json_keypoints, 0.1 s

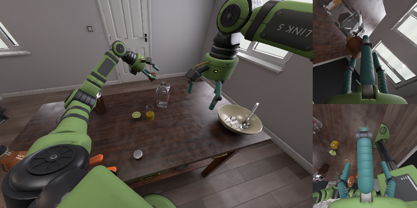R 465 42 306, 0 0 -100, 0 -100 0, 102. L 616 353 258, 60 -48 -64, 79 47 38, 50. Camera 121 43 545, 63 38 -67, 51 -86 0
{"right": {"points": [465.4, 42.3, 425.6, 465.5, 103.4, 305.7, 465.4, -18.6, 305.6]}, "left": {"points": [544.4, 410.0, 335.0, 643.9, 369.2, 271.3, 588.4, 336.0, 244.4]}}

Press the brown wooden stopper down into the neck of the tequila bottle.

{"right": {"points": [465.7, 42.5, 425.5, 465.8, 103.5, 305.5, 465.8, -18.5, 305.4]}, "left": {"points": [552.0, 404.1, 327.8, 650.8, 358.8, 268.6, 603.7, 329.1, 244.0]}}
